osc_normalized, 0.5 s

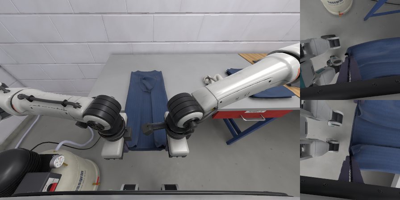R 281 -76 848, 0 0 -100, 100 2 0, 5. L 276 101 847, 0 0 -100, 100 2 0, 5. Base. Head 0 48. Camera 149 0 1287, 67 0 -74, 0 -100 0

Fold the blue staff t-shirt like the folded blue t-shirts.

[-0.020, 0.002, -0.002, 0.001, 0.005, -0.002, 1.00, -0.020, 0.001, 0.001, -0.001, 0.003, -0.006, 1.00, 0.000, 0.000, 0.000, 0.000, 0.000]
